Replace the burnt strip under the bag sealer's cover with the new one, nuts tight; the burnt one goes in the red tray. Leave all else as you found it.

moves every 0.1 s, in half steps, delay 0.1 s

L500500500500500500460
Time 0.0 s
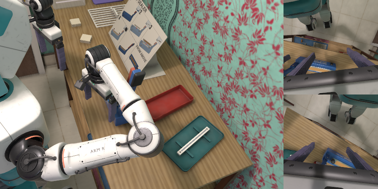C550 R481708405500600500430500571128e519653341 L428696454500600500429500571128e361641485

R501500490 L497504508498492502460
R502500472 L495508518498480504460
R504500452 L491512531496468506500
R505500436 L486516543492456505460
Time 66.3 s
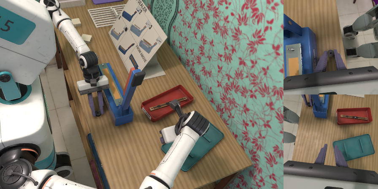C550 R546719382487593535593500536029e511666298 L475755431515593466408500460027e416673508

hold
L500480500
L500456500
L500432500
L502414500
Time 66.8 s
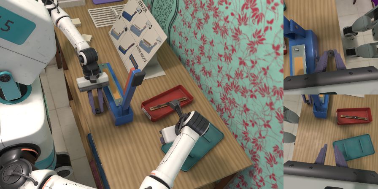C550 R546719382487593535593500537029e511666298 L475749431515593466408501460027e415672508

L514408505
L529416512e503464492
L556448523
L578480533
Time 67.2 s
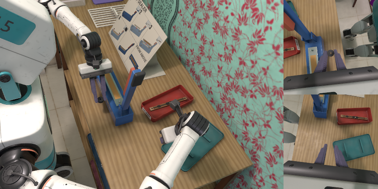C550 R546719382487593535593500537029e511666298 L480730434515593466408501460027e413665507

L577496535
L566500528
L543502518
L523500510
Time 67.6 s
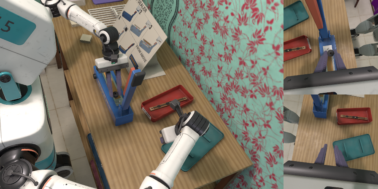C550 R546719382487593535593500536029e511667298 L495729440514593466408500460027e422664504

L510500505
hold
hold
hold
L507502487
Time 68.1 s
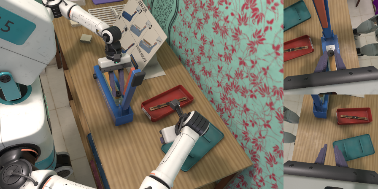C550 R546719382487593535593500537029e511667298 L497729441515593466408500460027e423665504

L512506473
L510506473
L507502483
L503500492e504492496
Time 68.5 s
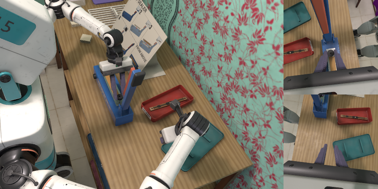C550 R546719381487593535593500536029e511667298 L499730436515593466408500460027e427664502

hold
L500500500
hold
hold
hold
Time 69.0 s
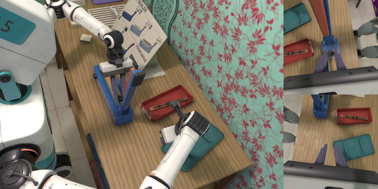C550 R546719382487593535593500537029e511666298 L499730436515593466408500460027e428663502

L500502500
L500508500
L500512500
L500512500
L500510500
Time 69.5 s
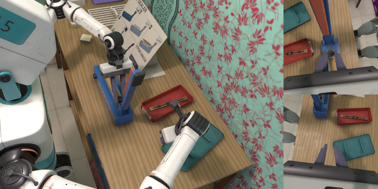C550 R546719382487593535593500536029e511666298 L499732436515593466408500460027e428664502

L500510500
L500510500
L500510500
L500506500
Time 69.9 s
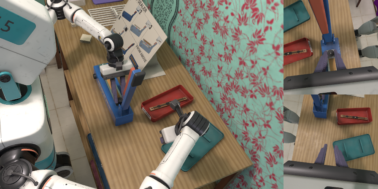C550 R546719382487593535593500536029e511666298 L499734436515593466408500460027e428665502

hold
hold
L500504500500516500500
L500504500500532500500
L500504500500536500500
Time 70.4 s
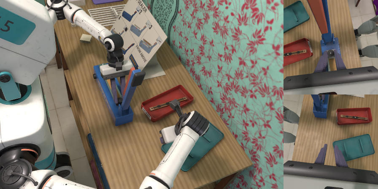C550 R546719382487593535593500536029e511666298 L499734436513593465406500465027e429666502

L500504500500534500510
L500504500500522500505
hold
hold
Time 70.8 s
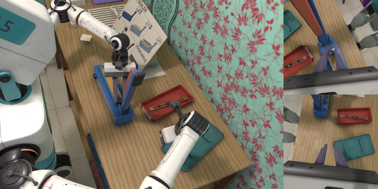C550 R546719382487593535593500536029e511666298 L499734436505593463401500487035e432668500

hold
hold
hold
L494498498
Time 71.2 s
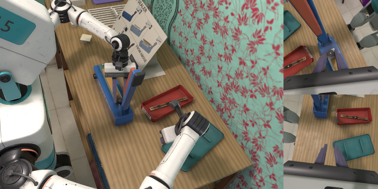C550 R546719382487593535593500536029e511666298 L499734436505593463401500487032e432668500

L491496493
L496498480500498500500
L499498466
L508500473500500502500
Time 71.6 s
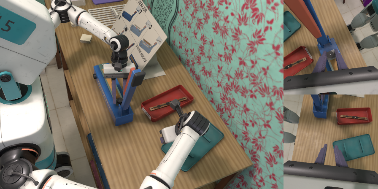C550 R546719382487593535593500537029e511666298 L499734433506593464401501486032e432667500

L516500495498498502500
L509500537e487498507
L495500566500498500500
L488500553502496498500
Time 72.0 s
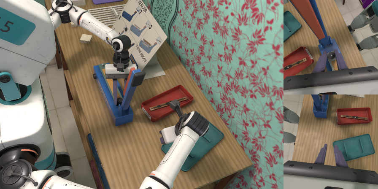C550 R546719381487593535593500536029e511667298 L500734435505593463401499485032e434667499

L485500513
L493500463500498500500
L507500436500498500500
L514500449500498500500
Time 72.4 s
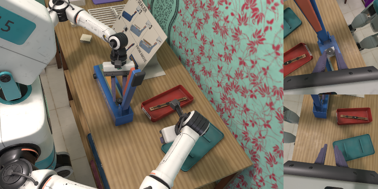C550 R546719382487593535593500537029e511667298 L499734435507593463402500482032e430667501

L517500487
L509500535498498500500
L493500564
L486500551500496498500
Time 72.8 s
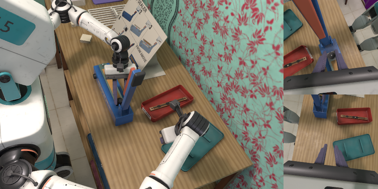C550 R546719381487593535593500536029e511667298 L500734435506593463402499481033e433667499

L483500513
L493500463502498500500
L509498437e538486477
L516500449500498502500e536486477
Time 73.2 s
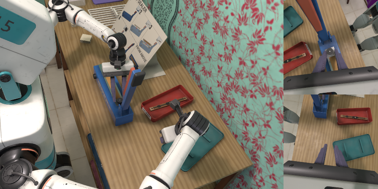C550 R546719382487593535593500537029e511667298 L499734435509593464402501479032e429668502

L519500488
L507500537498498500500
L491500565498498500500
L484500553500496498500
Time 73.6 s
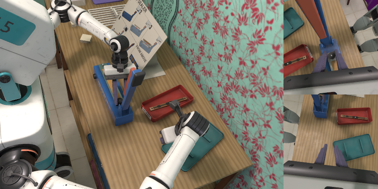C550 R546719381487593535593500536029e511667298 L500734435508593464403500477033e433666500

L483500511
L495500463502498500500
L511500437
L518500449500498502500
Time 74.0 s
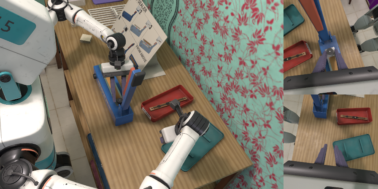C550 R546719382487593535593500537029e511667298 L499734435510593465403501475032e429667502

L519500490498498502500
L505500537498498500500
L487500565e460502523
L482500551500496498500
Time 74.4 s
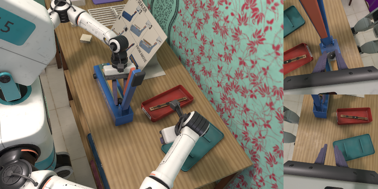C550 R546719381487593535593500536029e511667298 L500734435509593464404499473032e432667500

L483500511
L495502463502498500500
L513500437
L520500451500498502500
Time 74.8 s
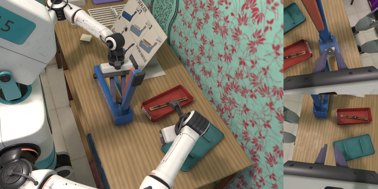C550 R546719382487593535593500537029e511666298 L499734435511593465404501471032e428666502

L519500490
L503500536498498500500
L485502563
L480500549500498498500
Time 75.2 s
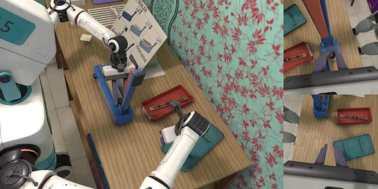C550 R546719381487593535593500536029e511666298 L500734435511593464405499469032e432666500

L483500511500496498500
L497500464e513486491
L517500439502498500500
L522500452500498502500
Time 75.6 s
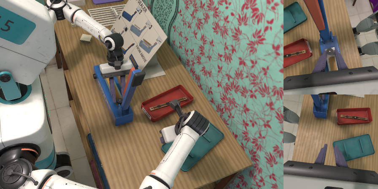C550 R546719382487593535593500537029e511666298 L499735435513593465406501467032e427666503

L519500488
L503500536500498500500
L483500563500498500500
L478500552500496498500
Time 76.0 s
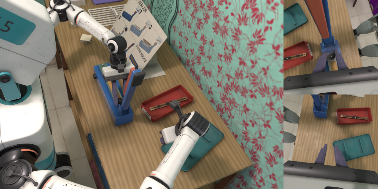C550 R546719381487593535593500536029e511666298 L500735435512593464406499466032e432666500

L481500514
L499500466502498500500
L519500439502498500500
L524502450500500502500
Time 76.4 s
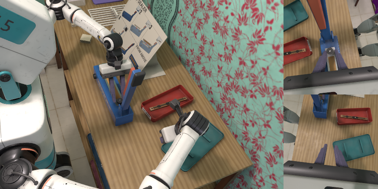C550 R546719382487593535593500537029e511666298 L499734435514593466407501463032e427666503

L521502484498500502500
L506502519
L493500534498498500500e475500514
L490500529500496498500
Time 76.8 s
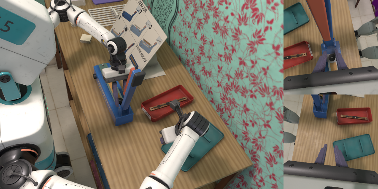C550 R546719381487593535593500536029e511666298 L501735433513593466407499462033e432666500

L493500511
L496500504
hold
hold
L498500500
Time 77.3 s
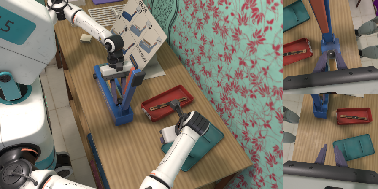C550 R546719382487593535593500536029e511666298 L500735435515593466408500461032e429666502

L498500500500500500469
hold
hold
hold
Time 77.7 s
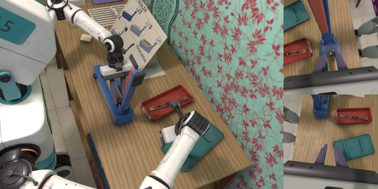C550 R546719382487593535593500536029e511666298 L499735435515593466408500461027e428666502

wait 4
L498500500500502500500
L498500500500516500500
L498500500500530500500
L498500500500536500500
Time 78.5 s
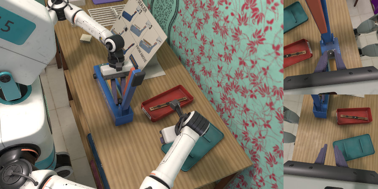C550 R546719382487593535593500536029e511666298 L499735435512593465405500467027e429666502

L498500500500538500500
L498500500500540500500
L498500498500540500500
L498500498502540500500
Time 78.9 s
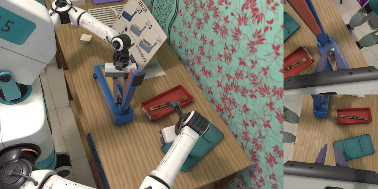C550 R546719382487593535593500537029e511666298 L499735435502593462400500494028e433668500

L498500498502536500500
L498500500500522500500
hold
hold
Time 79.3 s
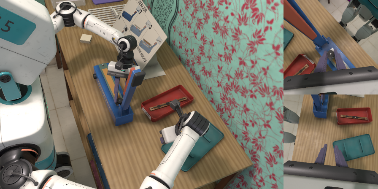C550 R546719381487593535593500536029e511666298 L499735435494593463401500515027e438670497

L498500500500500500512
hold
hold
hold
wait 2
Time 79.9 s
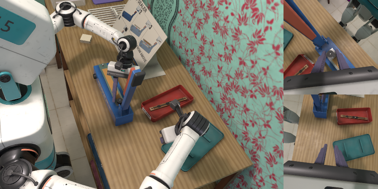C550 R546719382487593535593500537029e511666298 L499735435494593463401500515039e438670497

L502496502
L502476502e498484498
L499456508500500500504e494478500
L487460537500492500500e471482516
L478474570500484500500
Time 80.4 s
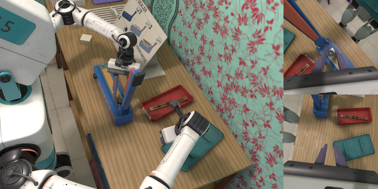C550 R546719382487593535593500536029e511667298 L499730436494593463401500515039e437667497

L470486592500480500500
L470496598500478500500
L470500600500478502500
L470500600500478502500
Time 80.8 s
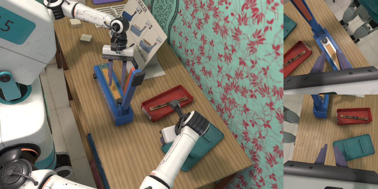C550 R546719382487593535593500537029e511666298 L493726454500593463400500500043e422667505

L470502600500478500500e434506519
L468502598502478500500
L468500598502478500500
L470500600500478502500
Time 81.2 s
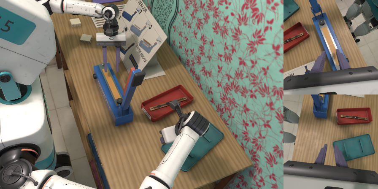C550 R546719382487593535593500537029e511667298 L486726476507593463401500483043e407670510

L470500600500478502500
L470506596502480500500
L473530584502482500500
L478556566502486500500
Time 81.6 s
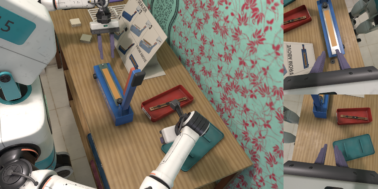C550 R546719382487593535593500536029e511666298 L479727498512593464406500467043e397673511

L489572539502492500500
L497572514
L500554502e502504500
L500530500
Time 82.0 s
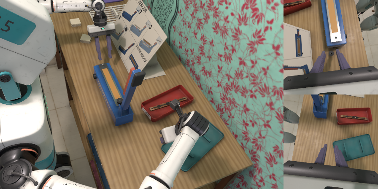C550 R546719382487593535593500536029e511666298 L476741508515593465408500461043e394677511

L502510498
hold
hold
hold
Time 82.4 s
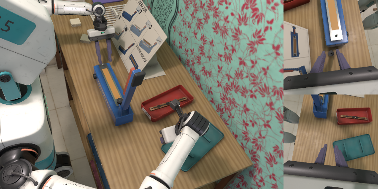C550 R546719382487593535593500536029e511666298 L476745508515593466408500461043e394677511

L500518500500500500496
L500536500
L500542500
L500536500
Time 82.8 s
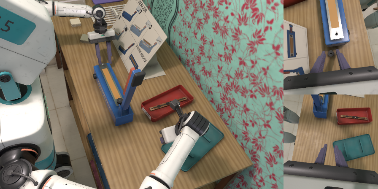C550 R546719382487593535593500536029e511666298 L476750508515593466408500461043e394678511

L500526500
L500518500
hold
hold
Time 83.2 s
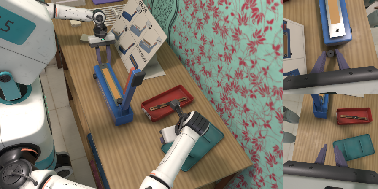C550 R546719382487593535593500537029e511666298 L476755507515593466408500461039e395679511

hold
L500500500500500500462
hold
hold
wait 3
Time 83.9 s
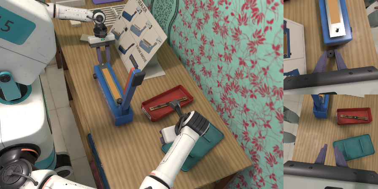C550 R546719382487593535593500537029e511666298 L476755507515593466408500461027e395679511

hold
hold
L500480500
L500456500
L500432500
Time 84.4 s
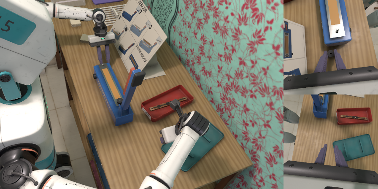C550 R546719382487593535593500537029e511666298 L476752508515593466408500461026e395679511

L500416498
L497410490
L492416477
L487444461
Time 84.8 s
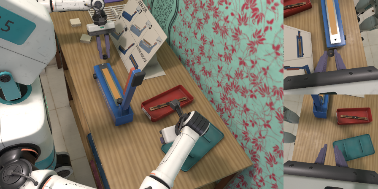C550 R546719382487593535593500537029e511666298 L476734506515593466408500460026e393676511

L484476451
L487494461
L494498477
hold
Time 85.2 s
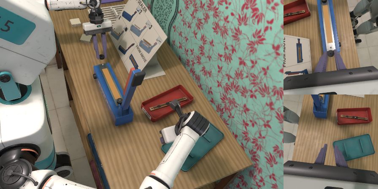C550 R546719382487593535593500537029e511666298 L473728497515593466408500461026e389675511

hold
hold
L505504482
L511506469e506490499
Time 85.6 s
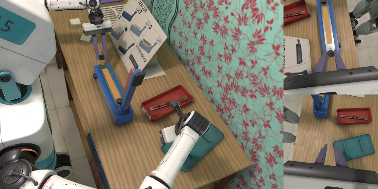C550 R546719382487593535593500537029e511666298 L473729496515593466408500461026e389675511

L510506473e506494500
L507502483e506500500
R500500500 L503504492
hold
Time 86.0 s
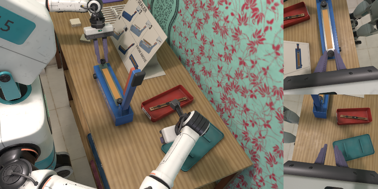C550 R546719382487593535593500537029e511666298 L475730491514593466408500461026e390674511

hold
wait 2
L500504500
L500510500
L498512500
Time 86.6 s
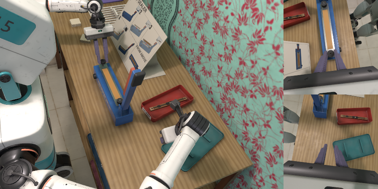C550 R546719381487593535593500536029e511667298 L475730491515593466408500461026e391674511

L498514500
L500500500500500500500
hold
hold
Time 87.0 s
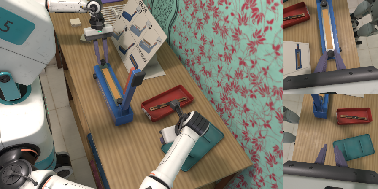C550 R546719381487593535593500537029e511666298 L475730491515593466408501461026e390674511

hold
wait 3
L498502500
L498504500
L498506500500500502500
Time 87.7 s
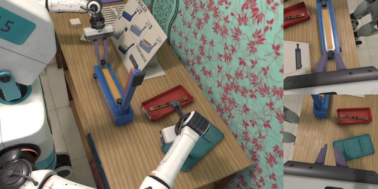C550 R546719381487593535593500536029e511666298 L475730491515593466408501461026e390674511

hold
hold
hold
L500500498
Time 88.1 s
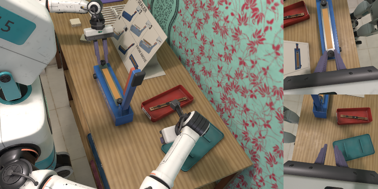C550 R546719382487593535593500537029e511667298 L475731491515593466408500460026e390674511

L500502498
L500504500
L500506500
hold
L500504500
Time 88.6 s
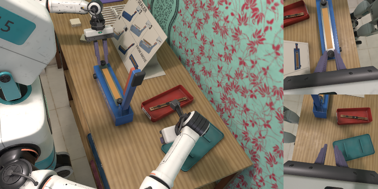C550 R546719382487593535593500536029e511666298 L475732491514593466408500461026e390675511

L500504500
L500504500
L500504500
L500504500
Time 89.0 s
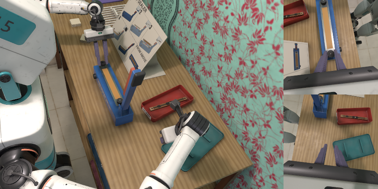C550 R546719381487593535593500537029e511667298 L475733491514593466408500461026e390675511

L500504500
L500504500
L500504500
L500504500
